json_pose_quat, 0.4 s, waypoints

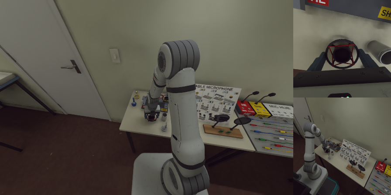R 448 113 51, 0 0 -100, 9 -100 0, 86. Base. Camera 4 150 739, 69 0 -72, 1 -100 0
{"arm": {"position": [0.448, 0.113, 0.051], "rotation": [0.000, -0.999, -0.043, -0.002], "gripper": 0.086}, "base": [0.000, 0.000, 0.000]}

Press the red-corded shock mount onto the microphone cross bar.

{"arm": {"position": [0.519, 0.128, 0.133], "rotation": [0.000, -1.000, 0.027, -0.003], "gripper": 0.077}}
